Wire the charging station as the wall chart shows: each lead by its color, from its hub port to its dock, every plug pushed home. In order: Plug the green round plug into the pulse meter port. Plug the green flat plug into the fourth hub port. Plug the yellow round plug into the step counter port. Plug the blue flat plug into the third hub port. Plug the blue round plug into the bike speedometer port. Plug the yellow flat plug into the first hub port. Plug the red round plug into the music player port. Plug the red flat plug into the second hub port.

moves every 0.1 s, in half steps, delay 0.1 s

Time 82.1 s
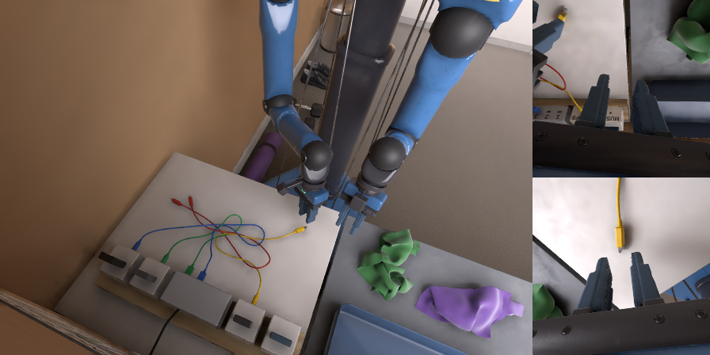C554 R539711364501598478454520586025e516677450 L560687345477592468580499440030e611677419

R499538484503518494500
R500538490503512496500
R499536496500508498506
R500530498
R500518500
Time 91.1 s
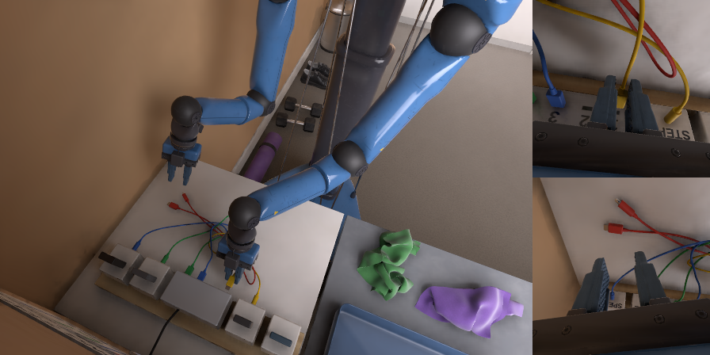C554 R443694384478594474597518483030e502677452 L486712318486593465592500462016e562661382

L497500493
L494500487
L493498484
L493500484
L493500484
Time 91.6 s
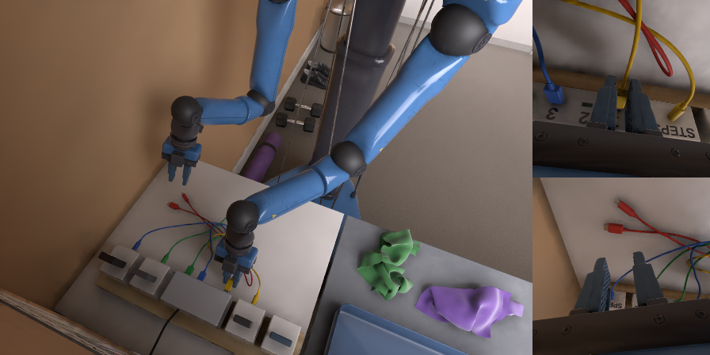C554 R443694384478594474597518483030e502677452 L485712315486593465592500462016e560659380

L493500482
L494500480
L492502480498500502500
L493502484
hold
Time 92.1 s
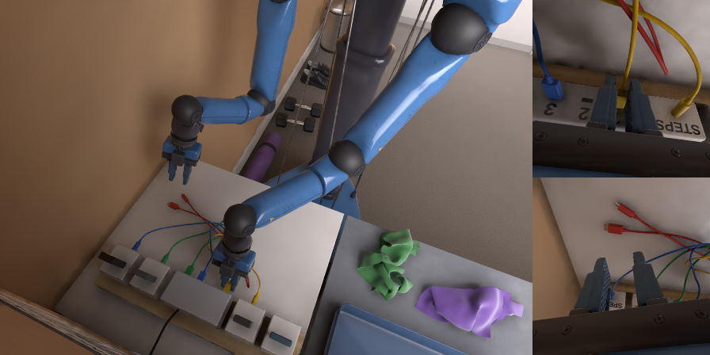C554 R443693384477594474597518483030e502677452 L484712314486593466592500462016e558657378

L498502491
L499502496
L500500500
L502500502
L502500502
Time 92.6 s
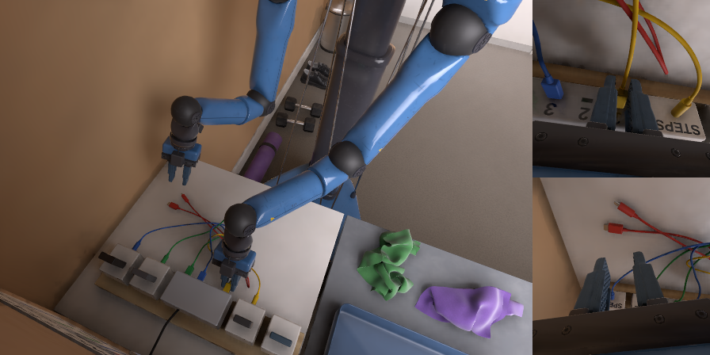C554 R443694383478594474597518483030e502677452 L484712314486593465592500462016e559658379

hold
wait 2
L502500502500500500515
L502500502500500500511
hold
hold
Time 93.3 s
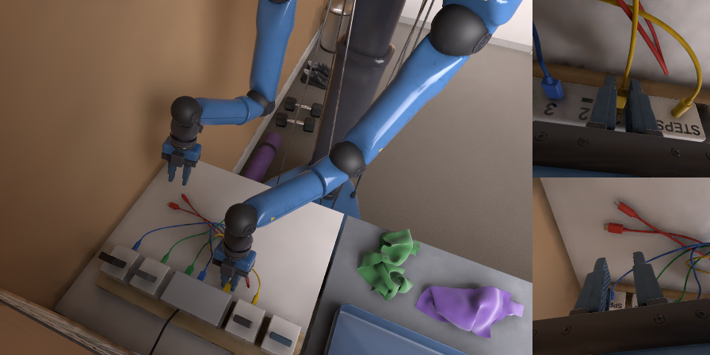C554 R443694384478594474597518483030e502677452 L484713314485593465592500462029e559658379

R502500500500502500500 L502496502
R500502500498512498500 L503478507
R500506502499526494500 L508458514
R499510504500542492500 L520442522
R501512504498554489500 L539440530500502500500
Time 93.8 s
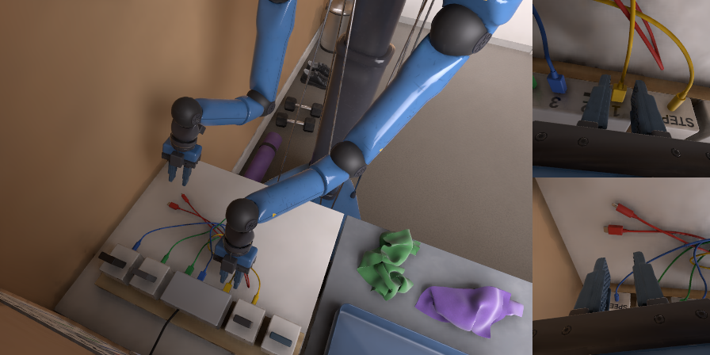C554 R443695384477595477594515469030e502676452 L486706316485592465592500462027e562661381

R501514504496564489500 L564456535500506500500
R501514504496570491503 L588472538500510500504
R501514504497572493500 L601480538500510498500
R501514506497574495500 L605482537500510498500
R501516506494574497496 L603484538498510498500
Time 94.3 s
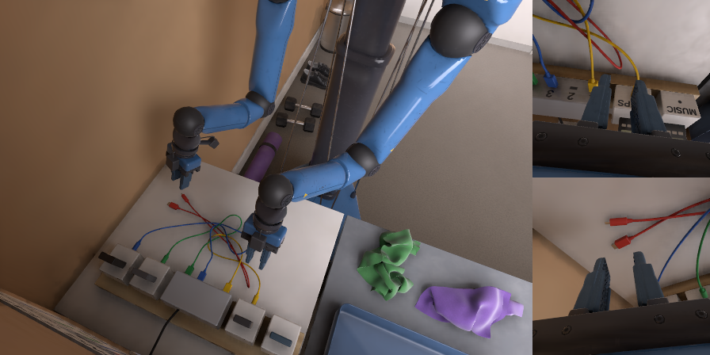C554 R443699385474596489558507419033e501676449 L507696326483592466589500455027e580672391

R501516506492574498495 L603484538498510498500
R501516504494574501500 L603484538500510500500
R501514504493574503500 L603484536500508500500
R501514504493574505500 L603484536498508498500
R501516506493572507500 L603484538498510498503
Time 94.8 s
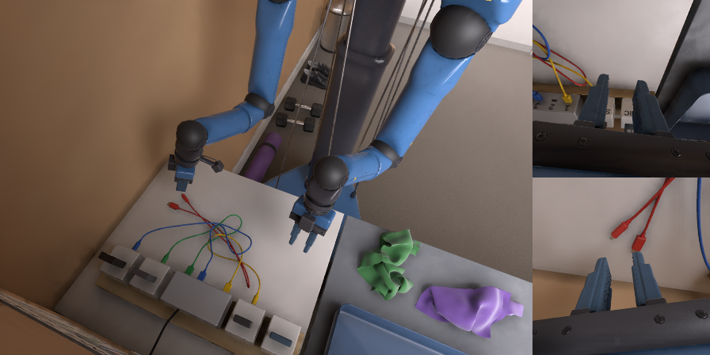C554 R443703386471596503491501400028e501676447 L535691336479592467585500447031e599677405

R501516506492572509500 L599484536500510500500
R501514504490572510500 L589484534500508500500
R499512504491566513500 L570488526498506498500
R499510504494556511500 L548492517498504498496
R500510502494542509500 L525498509
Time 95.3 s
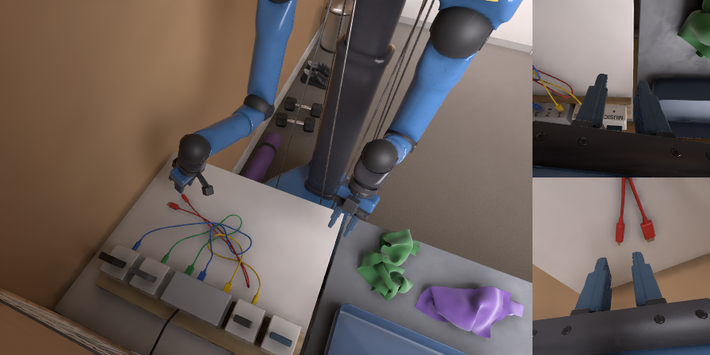C554 R443707388468593516433490427028e501675444 L558687345477592467580499440034e611677418

R500506502495528507500 L508500502
R500502500497514504500 L500500498500500500506
L500500500
R502500500
hold
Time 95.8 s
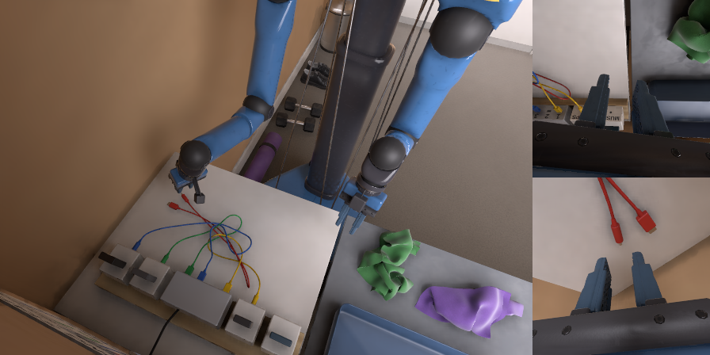C554 R443708388468593520421485440028e501675444 L560687345477592467580499440030e612677419

hold
hold
R497520495509498494496
R494540491518496489495
R494544489520496490500
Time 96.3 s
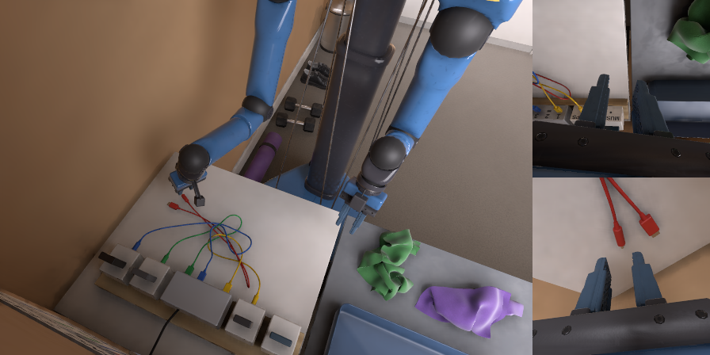C554 R443713387471592526422493438028e499674440 L560687345477592467580499440030e612677419

R498542491516496493505
R501540496
R500534500500500498500
R502520502
hold
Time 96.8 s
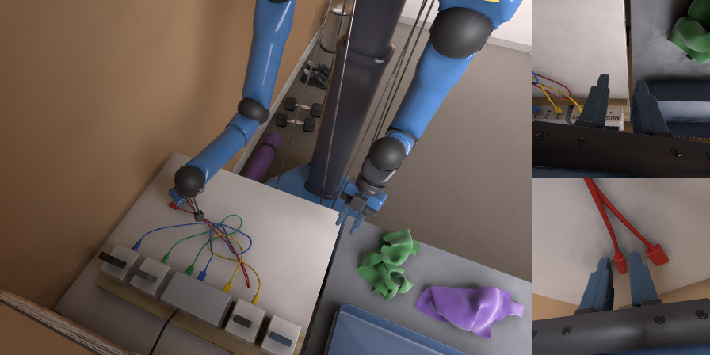C554 R442723386474591532422500437023e497672437 L560687345477592467580499440030e612677419

R500500500
hold
R500498500500500500477
hold
hold
R500500500
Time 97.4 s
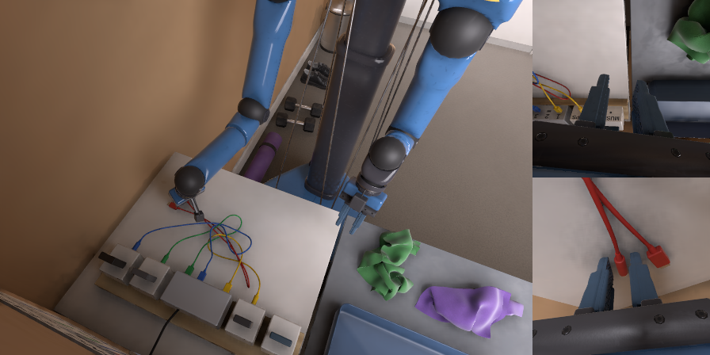C554 R442722386474591532422500437017e497672437 L560687345477592467580499440030e612677419

hold
hold
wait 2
R500474500
R500448498495498503500
R502428492484496509500
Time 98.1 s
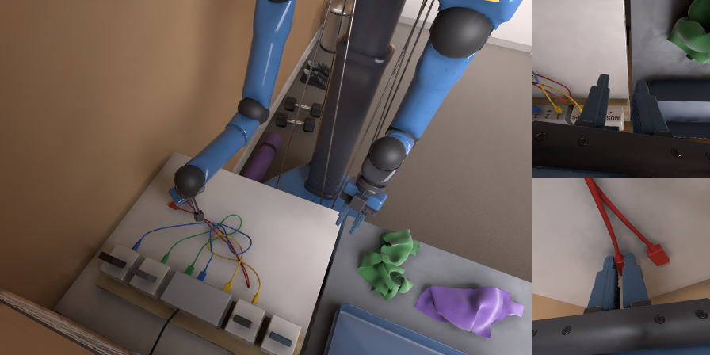C554 R442719386474591531422499437011e497673437 L560687345477592467580499440030e612677419

R509422483473492511500
R532434461476478506500
R558458442486460497500
R573482429496448491500
R580498424503442486500
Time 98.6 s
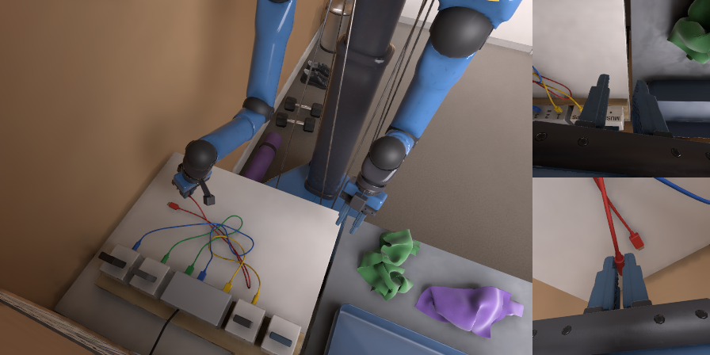C554 R451703376467594508439485422011e502674439 L560687345477592467580499440030e612677419

R582502422509442487500
R584502425511442488500
R584502425511442488500
R584502427510442490500
R582500424507442493500
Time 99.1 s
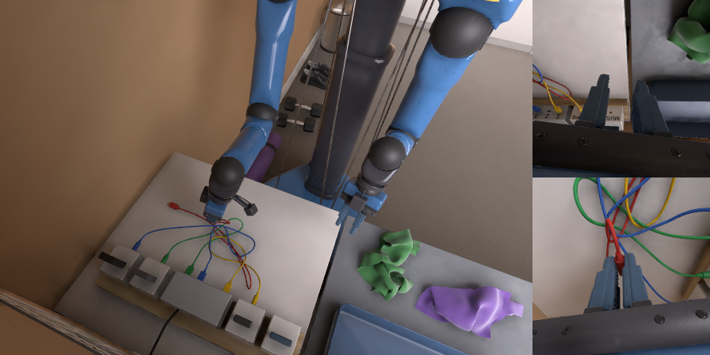C554 R474703355476597501488498401011e505670427 L560687345477592467580499440030e612677419

R582500422501442496500
R582500422494442497500
R582500422492442500500
R582500422491442502500
R582500422491442504500
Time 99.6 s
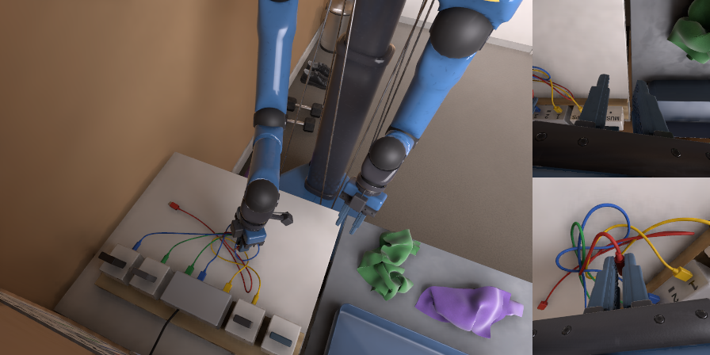C554 R496704333480597487543497410011e512665417 L560687345477592467580499440030e612677419

R581500420488444508500
R581500420488444510500
R580498422489444512500
R576500425489448512500
R559508436492458511500
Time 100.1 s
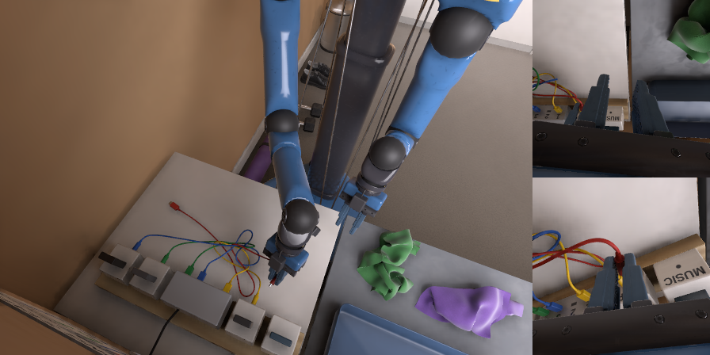C554 R519704311483594469583497445011e520657407 L560687345477592467580499440030e612677419

R539516446492470509500
R516526460495484503500
R499530475
R494520489498500500500
hold
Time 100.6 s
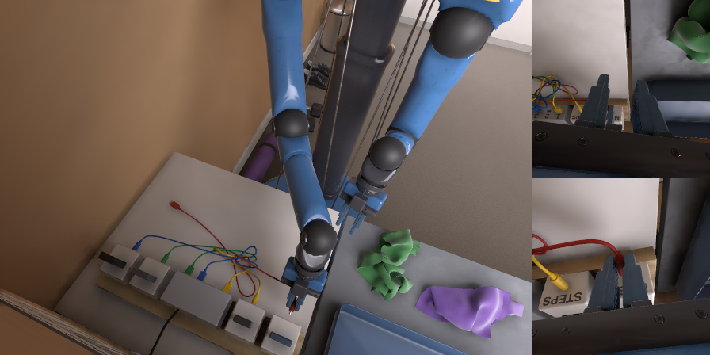C554 R525710300484592463592500462011e522652401 L560687345477592467580499440030e612677419

R498500500
hold
hold
hold
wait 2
R500498498
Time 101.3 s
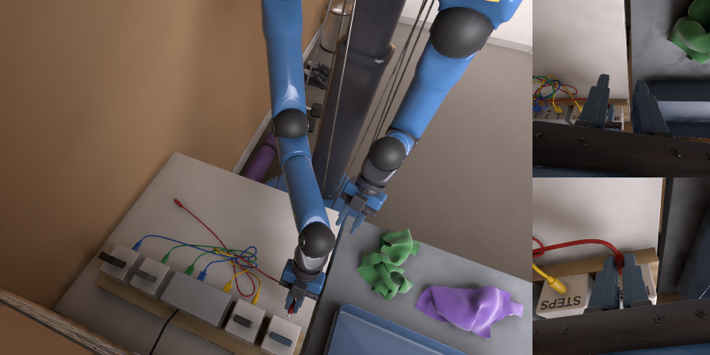C554 R525710300484591462592500461011e522652401 L560687345477592467580499440030e612677419

hold
hold
hold
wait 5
R497500493
R494500487
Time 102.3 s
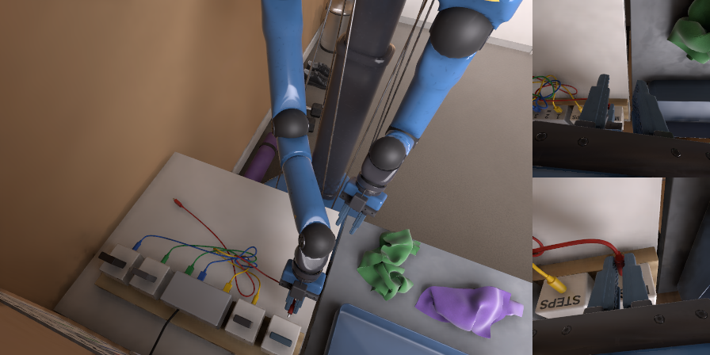C554 R525710299484591462592500461011e522651400 L560687345477592467580499440030e612677419

R493498484
R493498484
R495498483
R493500482
R492500480
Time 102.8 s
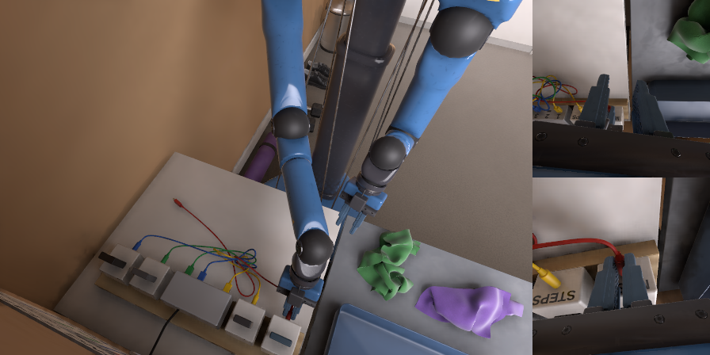C554 R523710296484592463592500461011e522646395 L560687346477592467580499440030e612677419

R492500480
hold
hold
R498500491
R498500498
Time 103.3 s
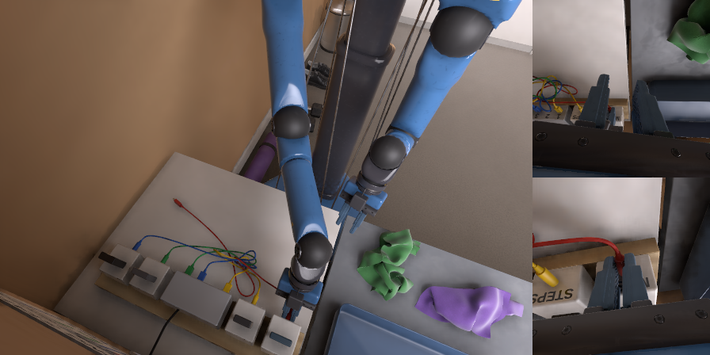C554 R523710295485592464592500461011e521644394 L560687346477592467580499440030e612677419

R500500500
R502500502
R502500502
hold
hold
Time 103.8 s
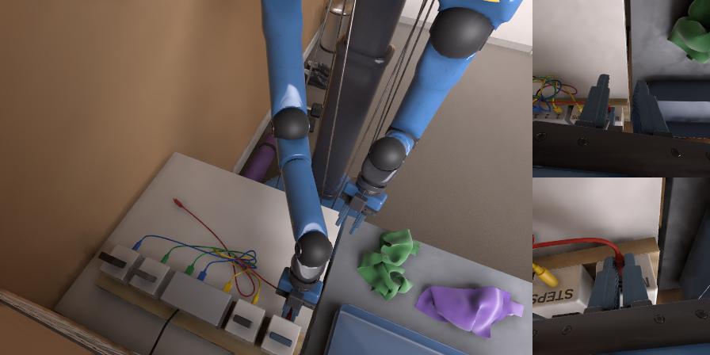C554 R523710295484591462592500461011e521646396 L560687345477592467580499440030e612677419

R502500502500500500514
R502500502500500500511
hold
hold
hold
hold
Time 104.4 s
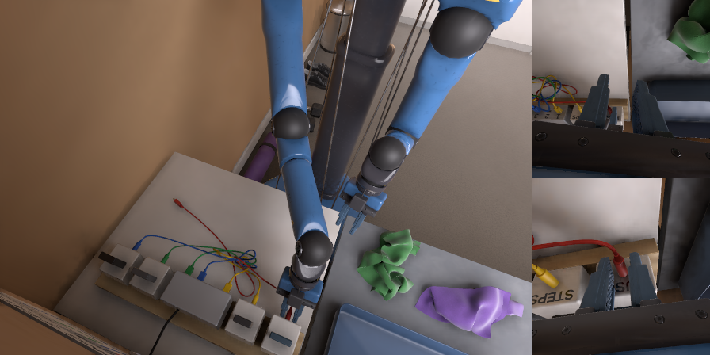C554 R523710295484591462592500462022e522646396 L560687345477592467580499440030e612677419

R501486504
R504466511
R495456527501506496500
R472458548500520492500
R447474565500532488500
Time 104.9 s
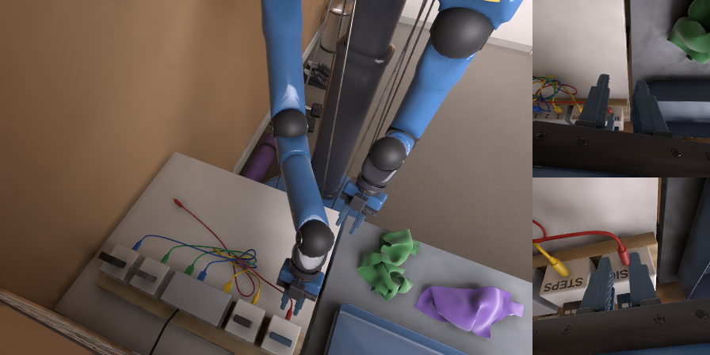C554 R521702301485592463590497456022e520653402 L560687345477592467580499440030e612677419

R428494576499540484500
R417506580499546484500
R415510581499548484500
R415510581499548484505
R415510581501548484500
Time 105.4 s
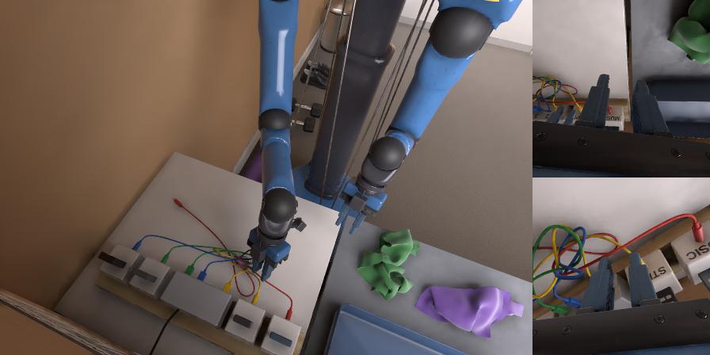C554 R500702323485593468563484424021e511666419 L560687345477592467580499440030e612677419

R415508581501548484500
R417510580501548486497
R415510581501548486500
R417510582501548486500
R419508580498548487500
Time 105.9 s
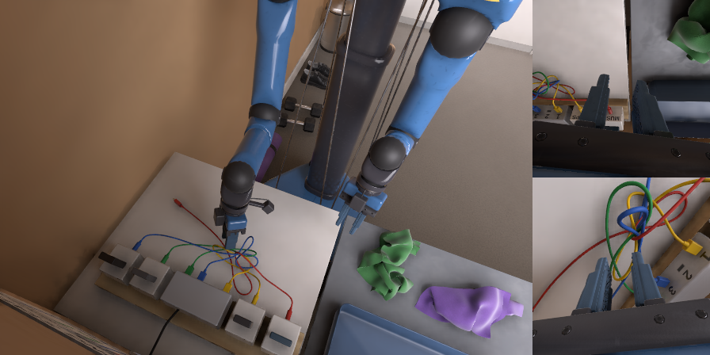C554 R478705345486596474520477405024e505673434 L560687345477592467580499440030e612677419

R417508580500548490500
R417508580500548488500
R419508580500548488500
R419508580500548490500
R417508580502548492504
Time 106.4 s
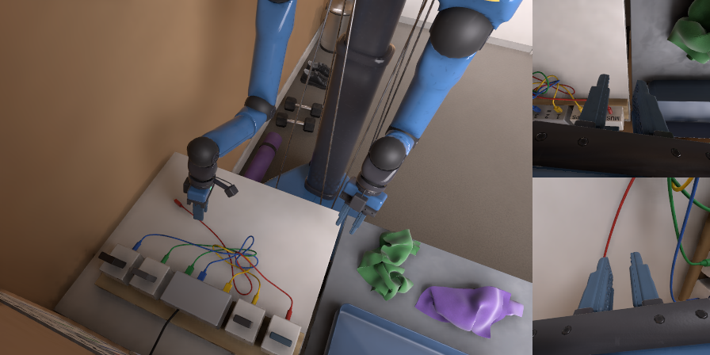C554 R455707367487597479473477406024e501675445 L560687345477592467580499440030e612677419

R420508576502548492500
R425508573500546492500
R437506563501538494500
R452504548501528496500
R470502529500518498500
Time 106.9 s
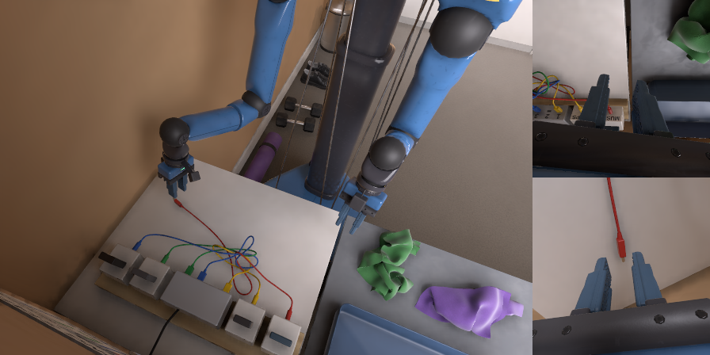C554 R437709386487598484439480424028e498676449 L560687345477592467580499440030e612677419

R488500512
R498500502
R500500498502500500503
hold
hold
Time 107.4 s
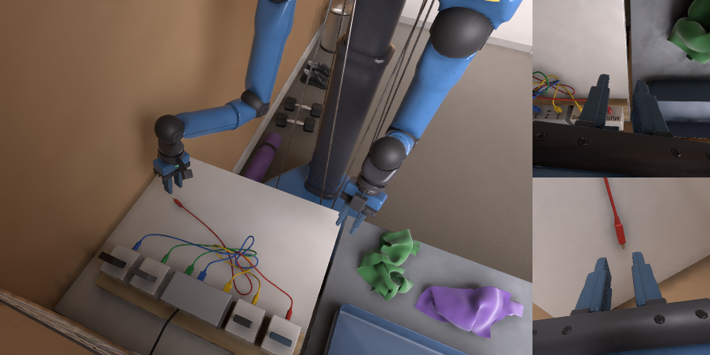C554 R436709387487598486436481425031e497675449 L560687345477592467580499440030e612677419

R500498500500500500495
hold
hold
R500500500500500502505
hold
hold
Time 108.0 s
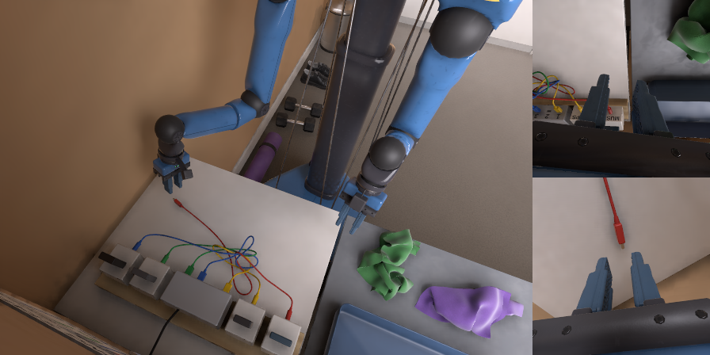C554 R435709387486598486436480426026e498675449 L560687345477592467580499440030e612677419

R496520491500498500497
R493538484500498500496
R495544485500498500500
R496540489500498500500
R497536495
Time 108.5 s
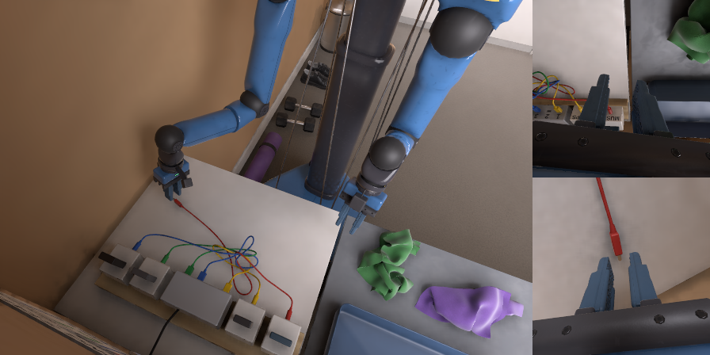C554 R434718384486598486437480424022e497675449 L560687345477592467580499440030e612677419

R500532498
R502520500
hold
hold
R500500500500500500478
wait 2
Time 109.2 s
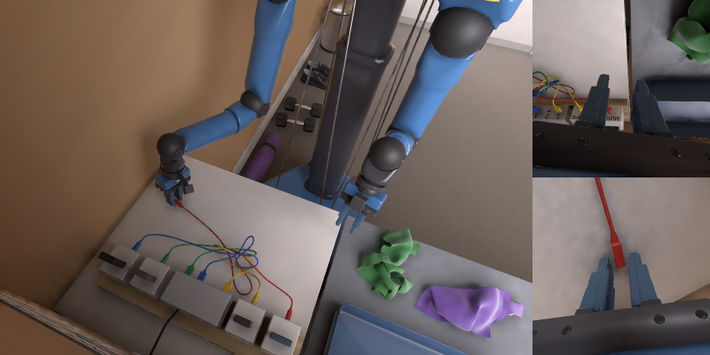C554 R434723384486598486438480424022e497675449 L560687345477592467580499440030e612677419

hold
hold
hold
hold
hold
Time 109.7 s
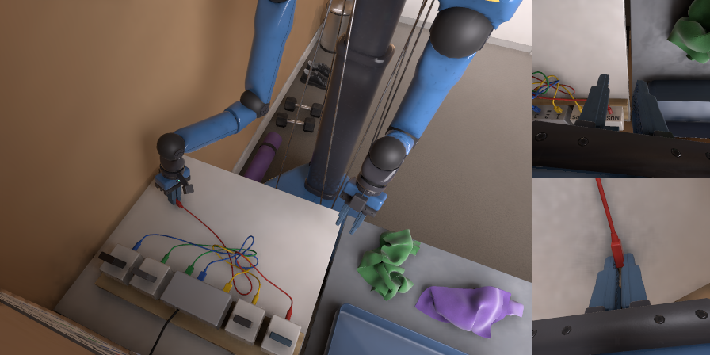C554 R434722384486598486438480424009e497675449 L560687345477592467580499440030e612677419

R500476502
R500450500
R500428498500498500500
R505420495500492498500
R518428483500478490500
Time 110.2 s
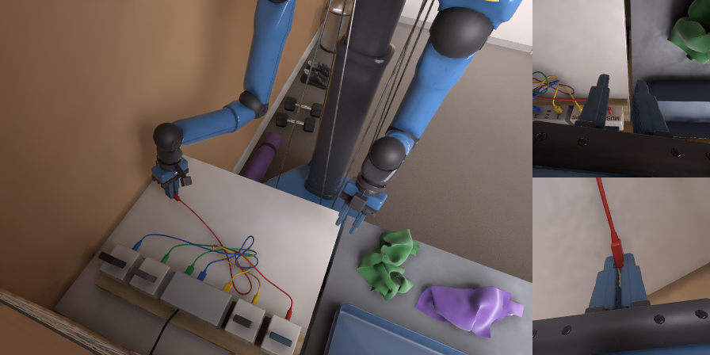C554 R435708383487598485440480423009e495675447 L560687345477592467580499440030e612677419

R528444469499462485500
R534466462493450484500
R537482458489446486500
R537492458484446487500
R539496459484446489500 L496500501
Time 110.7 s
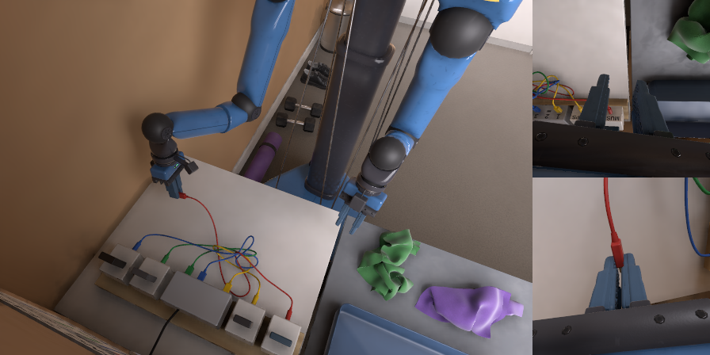C554 R444700373508597477477479405009e490672441 L560687345477592467580499440030e612677419

R539500459482448486500 L473500501503498505500
R539498459482448486500 L447502502506496511500
R539498459480448486500 L414506504509492518500
R539498459478448486500 L391506505512490523500
R538498461477450483500 L380504507513490525500
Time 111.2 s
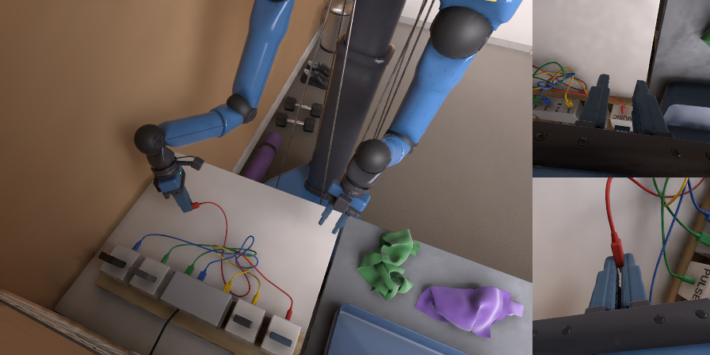C554 R454700362533589470521462410009e486669436 L542688346468590472583512445030e607678412

R538496461477452481500 L376506508513490525500
R540496463475454483500 L374506508513490525500
R538494463471456482500 L374504508515490525500
R538494461466458485500 L374504508515490525500
R536494460462460486500 L376504506515490525500
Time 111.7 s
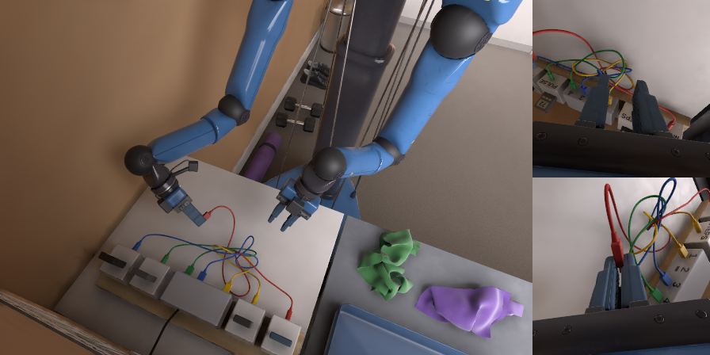C554 R465699351560574469547436439009e482665429 L508690349451585480582537457030e594677402

R536494462462462488500 L380504507515492525500
R533494466461468490500 L389502507516492523500
R525496474469476492500 L413500505513494519500
R516496481479484494500 L440500503508496514500
R510498490488492498500 L469500500
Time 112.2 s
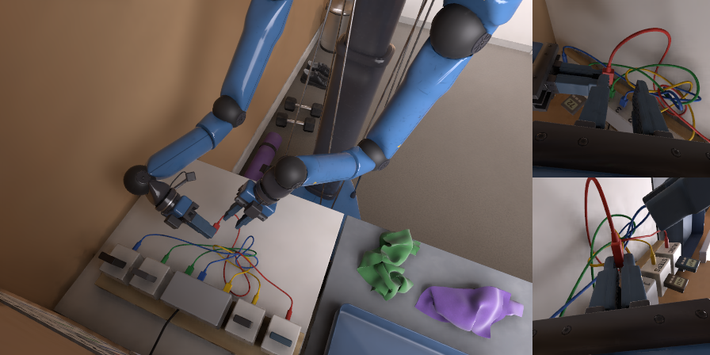C554 R472697342575558467553419476009e479661423 L481691350437577486576556468030e583674397

L492500500502500502500
L500498500
hold
hold
hold
L492510498500498500503
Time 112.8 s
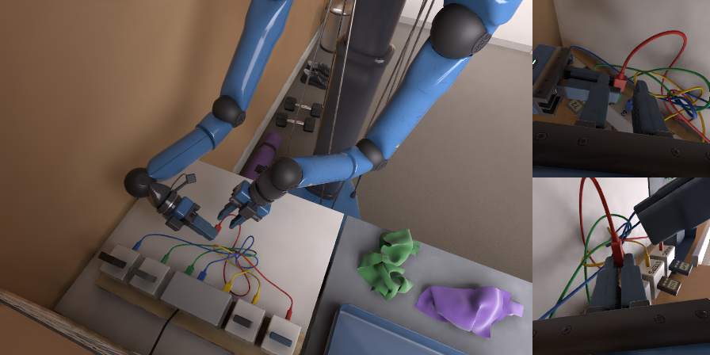C554 R473697342575558467553418478009e479661423 L480691350437576487576557468030e582674397

L482520497500498500497
L478522496
L480522496
L484522497500500500507
L487518495
